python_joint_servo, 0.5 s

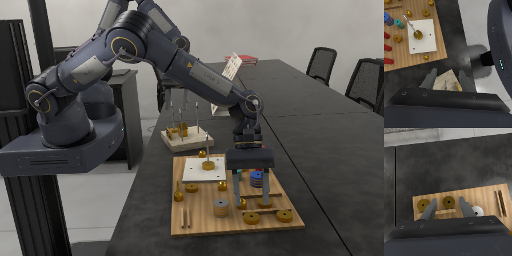R joints 20 57 10 68 -65 61 -68, 583 -429 65, 0 -44 -90, -100 0 0, 54. L joints -20 29 -11 114 17 44 74, 383 59 174, -11 -43 -90, -97 25 0, 54. Torso joints 504. Base. Camera 480 -1149 483, -4 95 -31, 100 2 -6
right.servo_j([0.350, 0.994, 0.179, 1.191, -1.127, 1.069, -1.193])
right.gripper.move(0.054)
left.servo_j([-0.349, 0.506, -0.189, 1.986, 0.292, 0.769, 1.298])
left.gripper.move(0.054)
torso.move(0.504)
base.move(0.000, 0.000, 0.000)

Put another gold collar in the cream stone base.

left.servo_j([-0.539, 0.790, -0.121, 1.779, 0.350, 0.677, 1.472])
base.move(0.000, 0.000, -0.001)
